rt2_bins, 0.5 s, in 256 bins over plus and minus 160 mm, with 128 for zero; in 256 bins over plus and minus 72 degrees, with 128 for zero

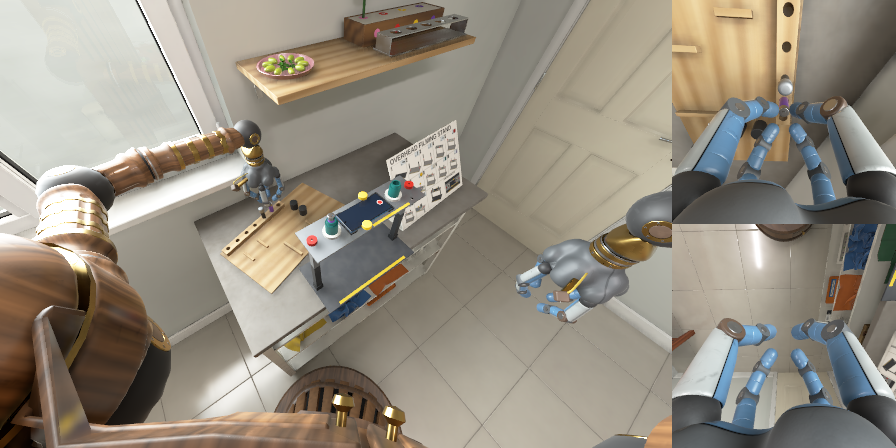R 426 -409 250, 0 0 -100, 100 2 0, 38, tips 0 -29 179, 28 0 179, 0 29 178, -28 0 179. L 713 421 101, 0 0 -100, -41 91 0, 29, tips 0 24 178, 24 0 178, 0 -24 178, -25 0 179. Base. Camera 109 15 807, 60 13 -79, 21 -98 0

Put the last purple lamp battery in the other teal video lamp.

0 128 128 128 128 128 128 205 128 128 128 128 128 128 128 128 128 128 128 128 129 127 112 128 128 128 217 128 128 128 128 128 128 128 128 128 128 128 128 128 128 128
